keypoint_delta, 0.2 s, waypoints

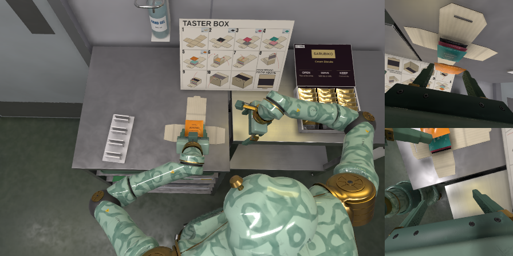R 196 973 371, -26 97 2, 6 0 100, 110. L 5 1000 361, 4 67 74, -100 2 4, 69. Base. Camera 1934, 0 93 36, 100 0 0

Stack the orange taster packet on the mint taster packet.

R500500500 L504502501504498500495501498 B500500500
